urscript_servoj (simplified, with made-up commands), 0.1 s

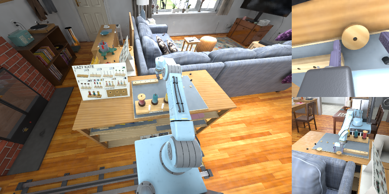R joints 10 70 6 48 -22 59 -19, 792 -91 45, 21 -1 -98, -2 -100 0, 72. Torso joints 536. Base. Head -10 52. Camera 14 171 716, 61 -11 -79, -18 -98 0
servoj([0.1676, 1.2209, 0.1093, 0.8386, -0.3813, 1.0287, -0.3325])
rq_move(1)
set_torso([0.536])
set_base([0.000, 0.000, 0.0000])
set_head([-0.1759, 0.9056])

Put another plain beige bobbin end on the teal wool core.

servoj([0.1661, 1.2394, 0.1063, 0.8382, -0.3754, 1.0058, -0.3156])
